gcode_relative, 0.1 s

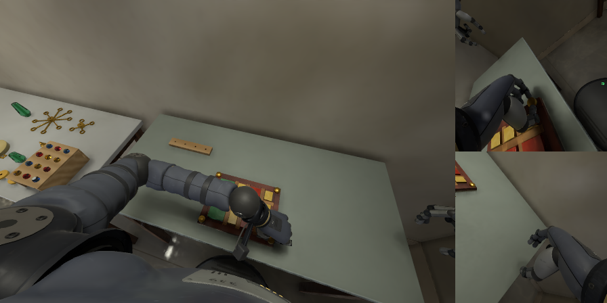R 358 -443 164, 0 0 -100, 94 35 0, 54, tips 15 12 124, 24 81 126, 6 81 126, -10 40 66, -21 39 59. L 266 -78 36, 0 0 -100, 1 100 0, 8, tips 18 -30 107, 18 -62 108, 6 -45 63, -10 -43 56, -22 -41 51. Base. Camera 121 20 634, 58 17 -80, 28 -96 0

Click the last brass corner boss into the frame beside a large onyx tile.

T2 G91 G1 X0.0 Y0.3 Z-1.8 A0.0 B0.0 C0.0 S0.0
